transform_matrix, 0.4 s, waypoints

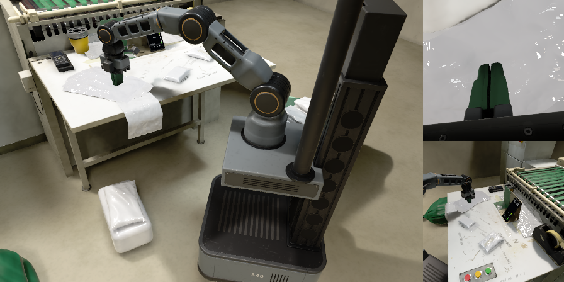R 634 -119 760, 1 1 -100, -95 30 0, 1. Camera 118 931 1376, 10 -77 -62, -99 -17 4
matrix: -0.304 -0.953 0.006 0.634 -0.953 0.304 0.007 -0.119 -0.009 -0.004 -1.000 0.760; gripper: 0.001

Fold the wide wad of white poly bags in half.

matrix: -0.304 -0.953 0.004 0.625 -0.953 0.304 0.008 -0.117 -0.009 -0.001 -1.000 0.759; gripper: 0.005
